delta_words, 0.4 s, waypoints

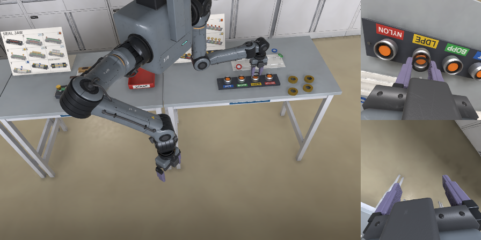R -111 1031 588, 0 100 0, -60 0 -80, 94. L 400 1194 1347, 0 100 0, -99 0 -11, 38. Base. Camera 1265, -5 77 64, 100 6 0

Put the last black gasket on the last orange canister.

L down 12 tipaway 1 tipleft 4 close 6
